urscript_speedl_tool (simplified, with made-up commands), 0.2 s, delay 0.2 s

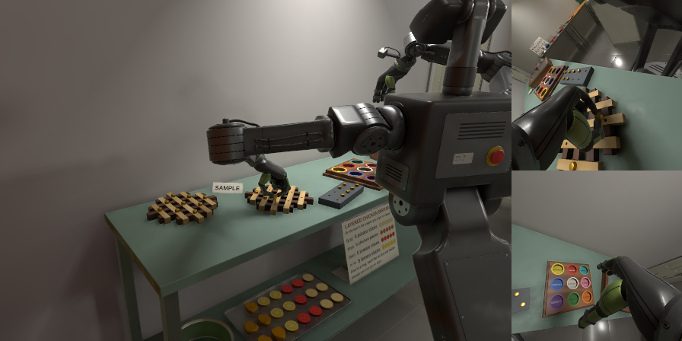R 476 156 1261, 0 100 1, -22 -1 98, 96, tips 15 -12 123, 21 106 124, 4 106 125, -13 107 122, -28 104 102. L 65 439 1025, 4 100 2, -99 4 -12, 2, tips 17 -34 106, 19 -57 108, 7 -45 63, -10 -43 56, -22 -42 51. Base. Camera 484, 0 32 95, 100 0 0

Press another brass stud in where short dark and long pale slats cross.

right: speedl(in_tool([0.000, 0.000, 0.000, 0.00, 0.00, 0.00]), a=5)
right: rq_move(0)
right: set_thumb([0.000, 0.000, 0.000])
right: set_index([0.000, 0.000, 0.000])
right: set_middle([0.000, 0.000, 0.000])
right: set_ring([0.000, 0.000, 0.000])
right: set_little([0.000, 0.000, 0.000])
left: speedl(in_tool([0.000, 0.000, 0.020, 0.00, 0.00, 0.00]), a=5)
left: rq_move(255)
left: set_thumb([0.000, 0.000, 0.000])
left: set_index([0.000, 0.000, 0.000])
left: set_middle([0.000, 0.000, -0.006])
left: set_ring([0.000, 0.000, 0.000])
left: set_little([0.000, 0.000, 0.000])
set_base([0.000, 0.000, 0.00])
